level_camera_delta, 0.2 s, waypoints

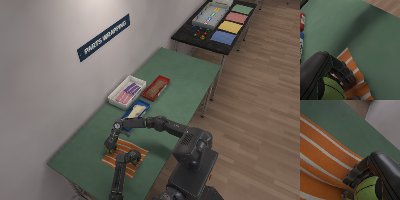R -283 1392 803, -1 100 0, -54 -1 -84, 8, tips 15 34 124, 21 55 126, 4 58 125, -13 56 122, -28 61 109. L -111 1392 719, 1 100 2, -56 2 -83, 22, tips 15 -23 124, 21 -61 126, 4 -60 125, -13 -58 122, -27 -63 110. Base. Camera 1407, -1 73 69, 100 1 0

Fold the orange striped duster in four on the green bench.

R500505498499500500492t500505500i500494500m500495500r500494500l500495500 L501504503501500499496t501500500i500506500m500505500r500506500l500506500 B500500500
